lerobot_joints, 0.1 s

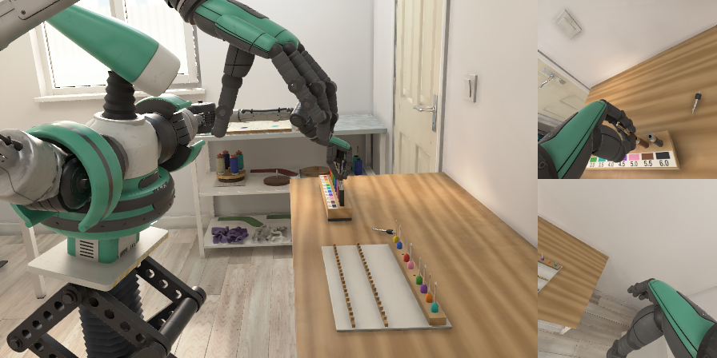R joints 8 121 31 90 114 -79 16, 481 -388 434, 0 0 -100, 100 0 0, 96, tips 15 -12 123, 21 106 124, 4 106 125, -13 107 122, -28 104 102. L joints 115 101 -102 115 61 -65 53, 469 495 127, 5 -4 -100, -85 -53 -2, 3, tips 15 -37 123, 24 -56 125, 5 -53 125, -10 -43 56, -22 -42 51. Torso joints 200. Base. Camera 603 -880 522, -24 93 -28, 97 24 -5
{"right_j1.pos": 8.3, "right_j2.pos": 121.0, "right_j3.pos": 31.4, "right_j4.pos": 89.8, "right_j5.pos": 114.1, "right_j6.pos": -79.1, "right_j7.pos": 15.5, "right_grip.pos": 100, "right_thumb_x.pos": 15.0, "right_thumb_y.pos": -12.0, "right_thumb_z.pos": 123.1, "right_index_x.pos": 21.1, "right_index_y.pos": 105.6, "right_index_z.pos": 124.2, "right_middle_x.pos": 3.9, "right_middle_y.pos": 106.3, "right_middle_z.pos": 125.3, "right_ring_x.pos": -12.5, "right_ring_y.pos": 106.7, "right_ring_z.pos": 121.6, "right_little_x.pos": -28.2, "right_little_y.pos": 104.4, "right_little_z.pos": 102.2, "left_j1.pos": 114.9, "left_j2.pos": 100.7, "left_j3.pos": -102.3, "left_j4.pos": 114.8, "left_j5.pos": 61.2, "left_j6.pos": -65.0, "left_j7.pos": 53.1, "left_grip.pos": 3, "left_thumb_x.pos": 15.1, "left_thumb_y.pos": -36.6, "left_thumb_z.pos": 123.3, "left_index_x.pos": 23.8, "left_index_y.pos": -55.9, "left_index_z.pos": 125.3, "left_middle_x.pos": 5.4, "left_middle_y.pos": -52.9, "left_middle_z.pos": 124.7, "left_ring_x.pos": -10.0, "left_ring_y.pos": -43.1, "left_ring_z.pos": 55.7, "left_little_x.pos": -21.9, "left_little_y.pos": -42.1, "left_little_z.pos": 50.6, "t1.pos": 200.2, "forward.pos": 0.0, "left.pos": 0.0, "turn_left.pos": 0.0}

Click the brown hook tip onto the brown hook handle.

{"right_j1.pos": 7.8, "right_j2.pos": 121.4, "right_j3.pos": 31.5, "right_j4.pos": 89.4, "right_j5.pos": 114.3, "right_j6.pos": -78.9, "right_j7.pos": 15.5, "right_grip.pos": 100, "right_thumb_x.pos": 14.9, "right_thumb_y.pos": -12.0, "right_thumb_z.pos": 123.1, "right_index_x.pos": 21.1, "right_index_y.pos": 105.6, "right_index_z.pos": 124.3, "right_middle_x.pos": 3.9, "right_middle_y.pos": 106.3, "right_middle_z.pos": 125.3, "right_ring_x.pos": -12.6, "right_ring_y.pos": 106.7, "right_ring_z.pos": 121.6, "right_little_x.pos": -28.2, "right_little_y.pos": 104.3, "right_little_z.pos": 102.2, "left_j1.pos": 113.1, "left_j2.pos": 105.3, "left_j3.pos": -104.4, "left_j4.pos": 120.1, "left_j5.pos": 52.2, "left_j6.pos": -58.2, "left_j7.pos": 58.7, "left_grip.pos": 0, "left_thumb_x.pos": 16.2, "left_thumb_y.pos": -51.9, "left_thumb_z.pos": 117.8, "left_index_x.pos": 21.6, "left_index_y.pos": -46.2, "left_index_z.pos": 121.6, "left_middle_x.pos": 5.3, "left_middle_y.pos": -45.7, "left_middle_z.pos": 121.4, "left_ring_x.pos": -10.1, "left_ring_y.pos": -43.4, "left_ring_z.pos": 55.5, "left_little_x.pos": -21.2, "left_little_y.pos": -41.3, "left_little_z.pos": 51.3, "t1.pos": 199.8, "forward.pos": 0.0, "left.pos": -0.1, "turn_left.pos": 0.0}
